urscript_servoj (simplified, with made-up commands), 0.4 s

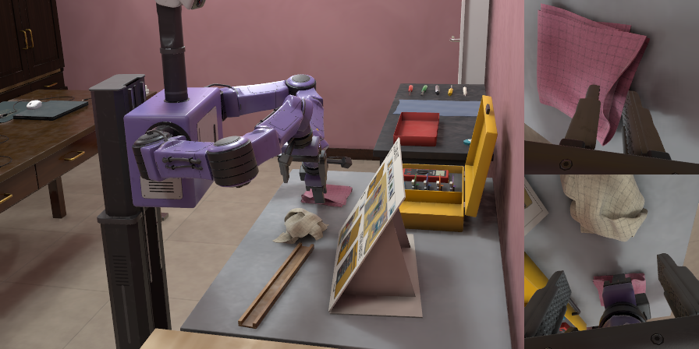R joints 102 43 91 123 -53 -84 19, 390 -22 149, 4 37 -93, -100 10 0, 90. L joints 96 31 74 115 -47 -135 -52, 410 161 33, 5 52 -86, -8 -85 -52, 26. Torso joints 640. Base. Camera 622 -1750 756, -19 93 -32, 98 18 -4
right: servoj([1.7744, 0.7555, 1.5799, 2.1493, -0.9164, -1.4600, 0.3399])
right: rq_move(10)
left: servoj([1.6726, 0.5452, 1.2862, 2.0065, -0.8222, -2.3610, -0.9048])
left: rq_move(184)
set_torso([0.640])
set_base([0.000, 0.000, 0.0000])

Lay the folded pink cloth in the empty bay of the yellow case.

right: servoj([1.7732, 0.7538, 1.5787, 2.1488, -0.9191, -1.4588, 0.3405])
left: servoj([1.6470, 0.8301, 1.5109, 2.1252, -0.7998, -2.3040, -1.1125])
left: rq_move(124)
set_torso([0.641])
set_base([0.000, 0.000, -0.0001])
